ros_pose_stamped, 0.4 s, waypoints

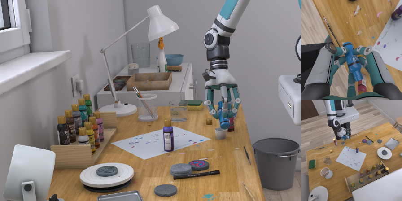R 350 -43 851, -5 35 -94, 16 -92 -35, 35, tips 0 -27 146, 21 -7 146, 15 19 146, -16 20 146, -22 -8 147. Camera 376 1409 1268, 14 -96 -24, -99 -13 -6
pose: {position: {x: 0.3504, y: -0.0427, z: 0.8506}, orientation: {x: -0.981, y: -0.082, z: 0.012, w: 0.178}}
gripper: {position: 0.0349}
thumb: {thumb_x: 0.0000, thumb_y: -0.0268, thumb_z: 0.1457}
index: {index_x: 0.0205, index_y: -0.0070, index_z: 0.1461}
middle: {middle_x: 0.0148, middle_y: 0.0191, middle_z: 0.1463}
ring: {ring_x: -0.0157, ring_y: 0.0200, ring_z: 0.1460}
little: {little_x: -0.0218, little_y: -0.0078, little_z: 0.1465}

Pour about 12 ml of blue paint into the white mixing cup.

pose: {position: {x: 0.3501, y: -0.0505, z: 0.8325}, orientation: {x: -0.959, y: -0.083, z: 0.022, w: 0.269}}
gripper: {position: 0.0200}
thumb: {thumb_x: 0.0000, thumb_y: -0.0234, thumb_z: 0.1443}
index: {index_x: 0.0143, index_y: -0.0048, index_z: 0.1428}
middle: {middle_x: 0.0095, middle_y: 0.0135, middle_z: 0.1433}
ring: {ring_x: -0.0109, ring_y: 0.0146, ring_z: 0.1431}
little: {little_x: -0.0139, little_y: -0.0054, little_z: 0.1432}
